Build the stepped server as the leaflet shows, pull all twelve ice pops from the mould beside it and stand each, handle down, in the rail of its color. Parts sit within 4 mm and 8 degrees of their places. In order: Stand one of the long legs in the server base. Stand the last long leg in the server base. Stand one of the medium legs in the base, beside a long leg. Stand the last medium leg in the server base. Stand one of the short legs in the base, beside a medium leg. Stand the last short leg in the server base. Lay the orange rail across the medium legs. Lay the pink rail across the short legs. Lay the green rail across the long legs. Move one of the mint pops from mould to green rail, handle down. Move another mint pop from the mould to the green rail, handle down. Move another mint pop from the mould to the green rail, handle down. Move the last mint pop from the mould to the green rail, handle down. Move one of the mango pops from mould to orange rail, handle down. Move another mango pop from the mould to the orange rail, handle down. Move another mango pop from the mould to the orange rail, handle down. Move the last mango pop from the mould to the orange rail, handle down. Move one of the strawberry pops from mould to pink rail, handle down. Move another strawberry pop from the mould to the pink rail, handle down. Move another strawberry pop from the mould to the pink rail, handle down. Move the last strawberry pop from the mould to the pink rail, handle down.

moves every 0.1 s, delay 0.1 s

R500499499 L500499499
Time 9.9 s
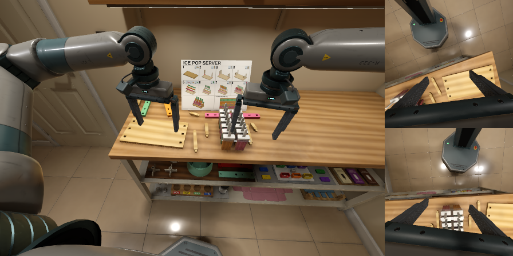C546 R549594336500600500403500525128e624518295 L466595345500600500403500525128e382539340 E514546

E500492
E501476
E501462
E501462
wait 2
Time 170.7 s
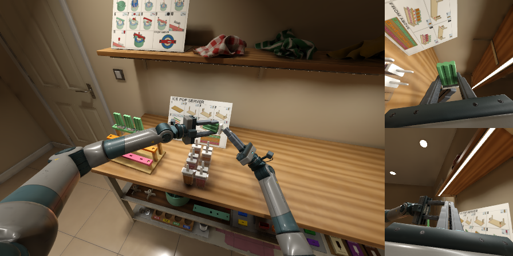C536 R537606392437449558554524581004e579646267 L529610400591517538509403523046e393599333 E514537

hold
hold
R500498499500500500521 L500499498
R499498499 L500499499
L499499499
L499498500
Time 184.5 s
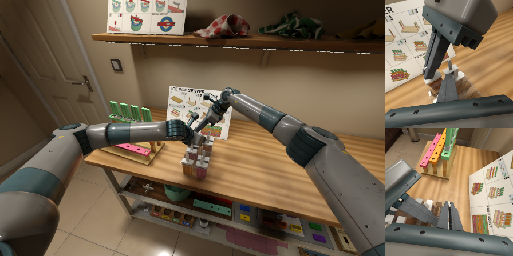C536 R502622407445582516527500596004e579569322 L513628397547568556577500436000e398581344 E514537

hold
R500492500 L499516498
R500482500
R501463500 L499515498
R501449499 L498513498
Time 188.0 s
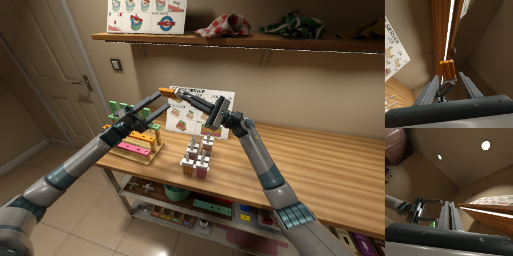C536 R488557382412458524544450575004e577624296 L470564388582453532465414463065e367616298 E514537

R500498498 L502498498500500500500
hold
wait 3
R502498498
R501498497
hold
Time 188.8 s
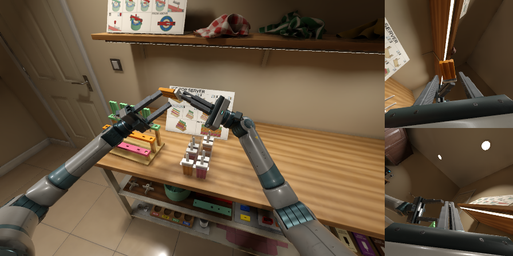C536 R488557382412458524544450575004e577624296 L471564388582453532465414463065e368616299 E514537

hold
hold
L505496500
L510493501
L518489504499500501500
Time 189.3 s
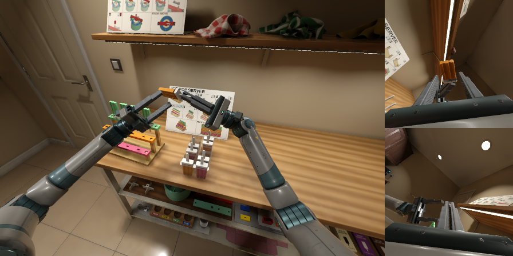C536 R488557382412458524544450574004e577624296 L472563388582453532465414463065e369616299 E514537

L523486506
L522486507
L517489505
L510493503
R501498498
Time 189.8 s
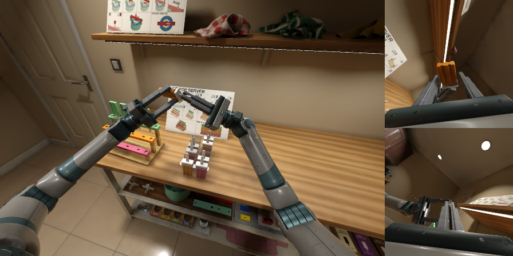C536 R488557382412458524544450575004e577624296 L479559391582453533466414463065e372614306 E514537

L502498498
L501499498500500500492
hold
hold
hold
L501499498501500500486
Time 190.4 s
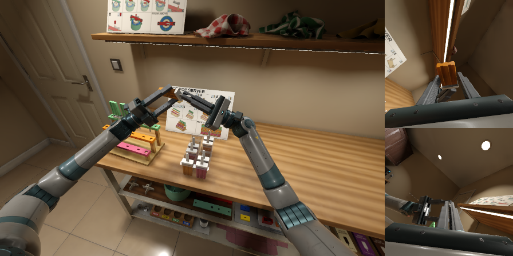C536 R488557382412458524544450575004e577624296 L480558391582453533465414464057e373614307 E514537

hold
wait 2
L501498498500500500500
R501499499500500500521
R500499499 L501498499
L500499499
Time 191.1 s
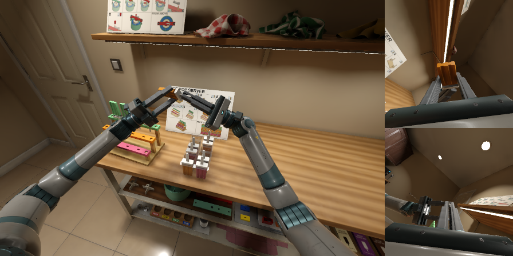C536 R488557382412458523544450575004e577624296 L480558391582453533466414463046e373614307 E514537

R499499499
R500499498 L498499500
R507498494 L494499503
R516497489 L487501507500500501500
R522496485 L475505511501498506500
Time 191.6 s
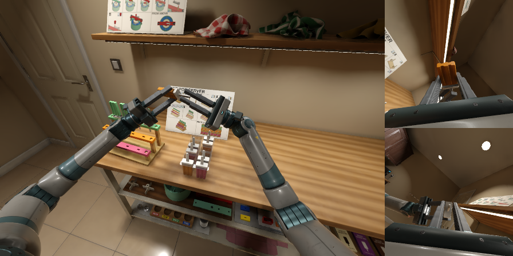C536 R489557381412458524544450575025e577624296 L479559392582453532465414463046e373614306 E514537

R522496485 L463510513503496512500
R515497489 L448517512506493522500
L437523511509491531500
L431529509511490537500
L430532508512490540500
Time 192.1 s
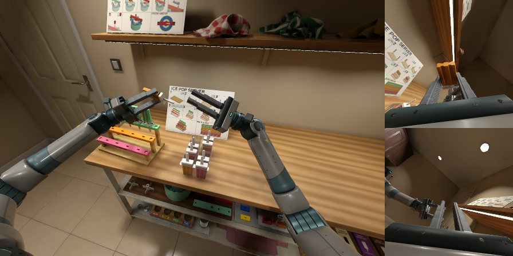C536 R495556377412459524544450575025e583625293 L459566398589474537493411455046e359599302 E514537

R501499498 L432535507513490540500
L433536507514490540500
L432536510513489540500
L430535515512487540500
L427531522510485539500
